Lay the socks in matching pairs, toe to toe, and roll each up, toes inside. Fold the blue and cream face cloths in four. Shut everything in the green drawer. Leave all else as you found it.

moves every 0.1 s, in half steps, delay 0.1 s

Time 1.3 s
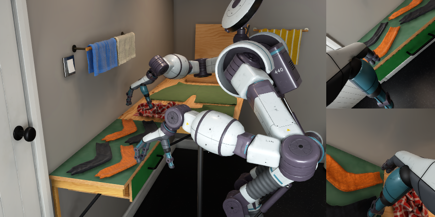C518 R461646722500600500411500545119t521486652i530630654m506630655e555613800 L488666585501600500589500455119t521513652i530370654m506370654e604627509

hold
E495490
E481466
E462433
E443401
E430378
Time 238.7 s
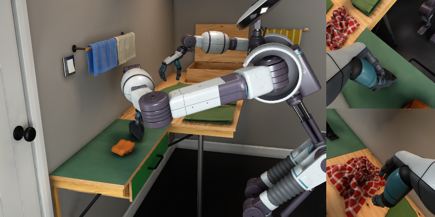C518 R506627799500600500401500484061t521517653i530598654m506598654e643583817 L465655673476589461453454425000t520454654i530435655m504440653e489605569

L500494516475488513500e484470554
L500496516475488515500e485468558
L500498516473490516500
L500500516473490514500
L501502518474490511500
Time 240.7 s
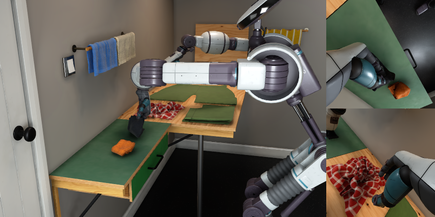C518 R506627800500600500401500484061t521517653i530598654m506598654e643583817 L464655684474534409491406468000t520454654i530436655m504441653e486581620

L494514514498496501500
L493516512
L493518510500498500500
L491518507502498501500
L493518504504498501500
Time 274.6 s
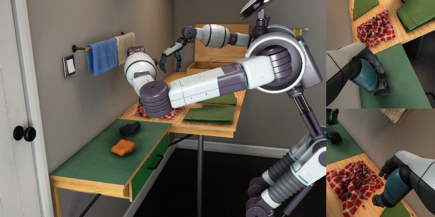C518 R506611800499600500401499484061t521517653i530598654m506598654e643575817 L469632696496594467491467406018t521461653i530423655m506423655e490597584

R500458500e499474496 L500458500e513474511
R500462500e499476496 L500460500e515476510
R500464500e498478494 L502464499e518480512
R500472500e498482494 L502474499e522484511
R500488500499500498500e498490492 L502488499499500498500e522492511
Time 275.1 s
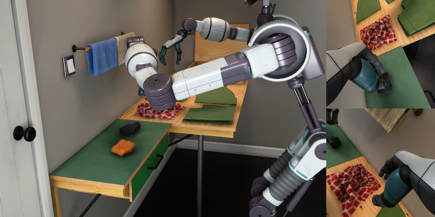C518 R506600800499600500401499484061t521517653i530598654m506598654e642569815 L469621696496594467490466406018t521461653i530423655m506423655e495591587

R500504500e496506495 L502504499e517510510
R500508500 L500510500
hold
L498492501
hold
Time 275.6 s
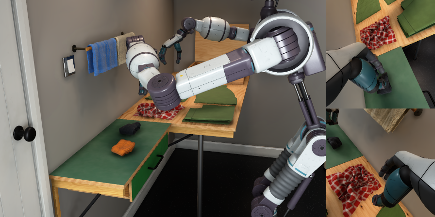C518 R506600800500600500401500484061t521517653i530598654m506598654e642569815 L469622696497594466490466406018t521461653i530423655m506423655e497593588

E502503
E510520
E520542
E525554
E520545
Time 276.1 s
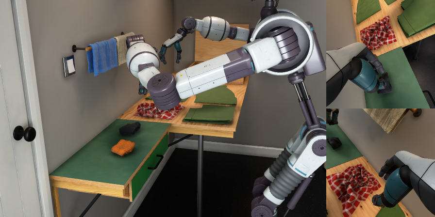C518 R506600800500600500401500484061t521517653i530598654m506598654e642569815 L469621696496594466490466406018t521461653i530423655m506423655e497593588

hold
hold
hold
hold
hold
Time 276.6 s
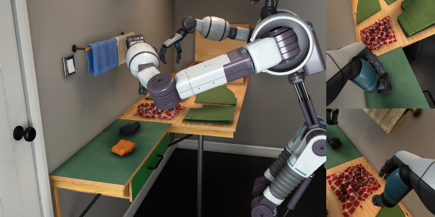C518 R506600800500600500401500484061t521517653i530598654m506598654e642569815 L469621696496594466490466406018t521461653i530423655m506423655e497592588

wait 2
Le495488497
Le490474491
L500498500e488464488
L502500500t500502500i500499500m500498500e489466486
L504502489502496500500t500505500i500495500m500495500e501496480
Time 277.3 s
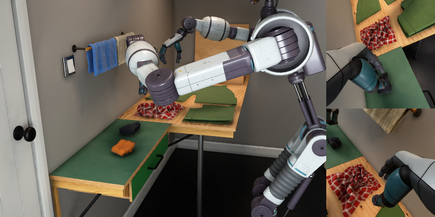C518 R506600800500600500401500484061t521517653i530598654m506598654e641569815 L469621696496594466490466407018t521461653i530423655m506423655e496588586

L510508474506490501500t500508500i500492500m500492500e510522464
L517516455510484500500t500507500i500493500m500493500
L520518440513480502500t500505500
L525520433515478504500
L529524430517476503500
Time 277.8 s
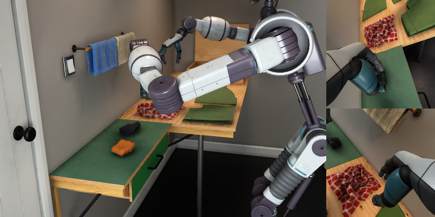C518 R506600800500600500401500484061t521517653i530598654m506598654e642569815 L474625684499597475505475403035t521470653i530414655m506414655e501594567

L527526432516476501500
L526528437516476501500
L524528441516476501500
L524528441516476501500
L523528445516476501500
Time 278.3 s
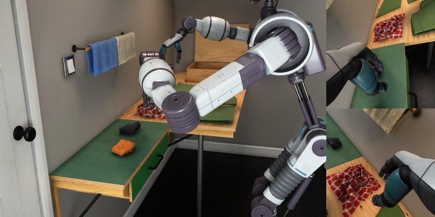C518 R506600800500600500401500484061t521517653i530598654m506598654e642569815 L481633668501600491528491405035t521470653i530414655m506414655e515601540

L524528449515476504500
L524530453515476507500
L523530457516478511500
L525530459516480513500
L527530459516480513500
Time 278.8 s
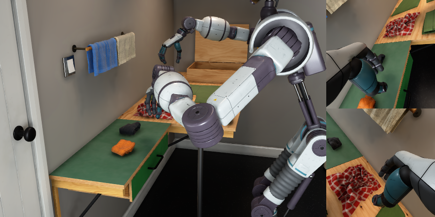C518 R506600800500600500401500484061t521517653i530598654m506598654e642569815 L488640656494600506548508413035t521470653i530414655m506414655e533605520

L530530460515480516500
L528530463515482516500
L528530463515482516500e572500447
L528530463517480515500
L527530467517480515500
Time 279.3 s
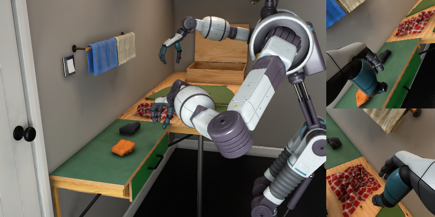C518 R506599800500600500401500484061t521517653i530598654m506598654e642569815 L494647647479596517560527424036t521470653i530414655m506414655e549606507

L525534467515480516500
L523536470515480516500
L522538472515480516500e578530483
L518538477515480518500e580538490
L517538479515480518500
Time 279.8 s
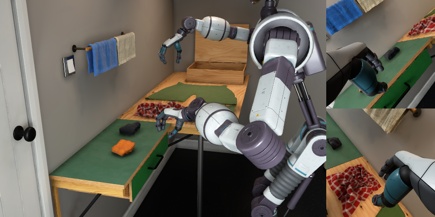C518 R506600800500600500401500484061t521517653i530598654m506598654e642569815 L500656639462589526567546442036t521470653i530414655m506414655e570611499

L513544482515480516500
L509546484515480516500
L506550487515480518500
L502552489514480520500
L501560494512482520500e635586578
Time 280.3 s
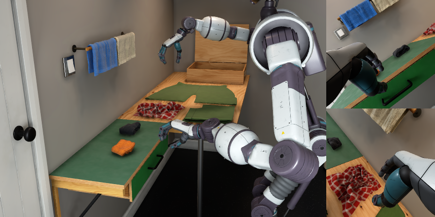C518 R506600800500600500401500484061t521517653i530598654m506598654e642569815 L502667635444577531568564463036t521470653i530414655m506414655e598628504

L501566496510484523500e636582596
L499570496508484523500e623572605
L500570498507484519500e572548579
L498558500507488517500e517526540
L496544501504492513500
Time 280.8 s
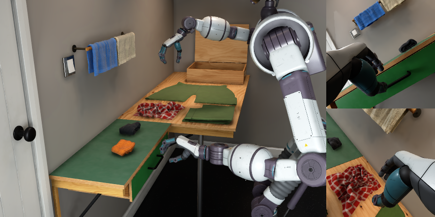C518 R507600800500600500401500484061t521517653i530598654m506598654e642569815 L501685634426561527557579479036t521470653i530414655m506414655e629648527

L496528501501496508500
L498510500501498504500
hold
hold
hold
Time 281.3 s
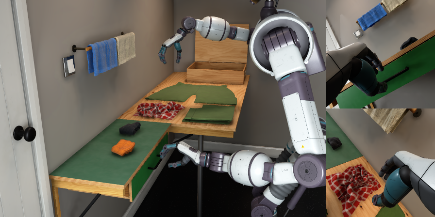C518 R506600800500600500401500484061t521517653i530598654m506598654e641569815 L501688634423558526555582481036t521470653i530414655m506414655e628649529

L487506504t500496500i500505500m500504500
L475514510t500495500i500506500m500505500
L472516513m500505500
L472516513t501497499i500503499m500502499
L473516511t501489498i500508498m500504499
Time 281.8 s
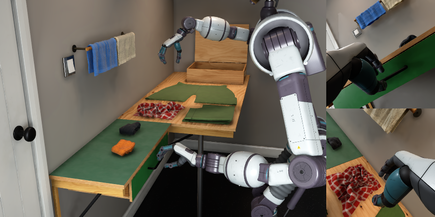C518 R506600800500600500401500484061t521517653i530598654m506598654e641569815 L495691636423558526555582481025t521465653i530420655m506419654e623652532

L475516508t500499500i500499500m500501500
L477512508t500498500i500502500m500501500
L481510507t499505502i500496501m500499501
L489508504t500503501
L494506503m500499500
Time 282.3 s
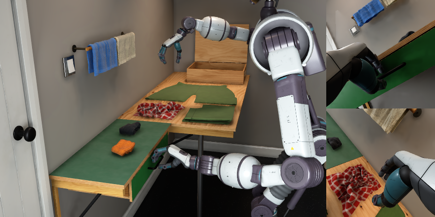C518 R506600800500600500401500484061t521517653i530598654m506598654e641569815 L489695638423558526555582481023t521464653i530421654m506420655e619655535

L496502503
L498500500
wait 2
Lt500497500i500502500m500501500
Lt500494500i500505500m500505500
Li500505500
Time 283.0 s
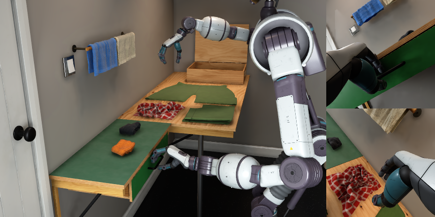C518 R506600800500600500401500484061t521517653i530598654m506598654e641569815 L489695638423558526555582481022t522463653i530421655m506420654e618655536

Lt500495500i500505500m500505500
Lt500495500i500505500m500505500
Lt500495500i500505500m500505500
Lt500498500i500506500m500505500
Lt500501500i500506500m500505500
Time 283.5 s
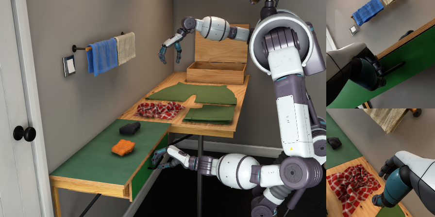C518 R506600800500600500401500484061t521517653i530598654m506598654e641569815 L489695638423558526555582481007t522456654i530429655m506429654e618655536

Li500506500m500505500
Li500501499m500505500
Lt501485495i499508496m500502498
Lt503472490i499516493m501505496
Lt504464485i499522490m501508495
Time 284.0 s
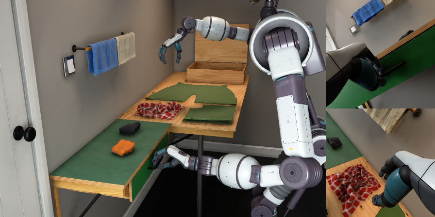C518 R506600800500600500401500484061t521517653i530598654m506598654e641569815 L489695638423558526555582481001t522455653i530433654m506434654e618655536

Lt504467486i499522490m501509495
hold
Li500522490
hold
Lm500506497
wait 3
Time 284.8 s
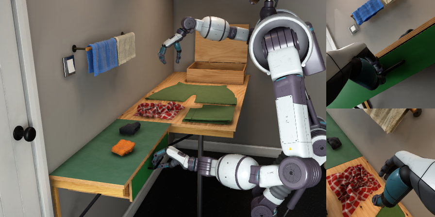C518 R506600800500600500401500484061t521517653i530598654m506598654e641569815 L488696638423558526555581481000t523451652i532436654m506437652e618655536

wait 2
L510492500
L514492500
L516492497
L522492496
L528490495
L534490494
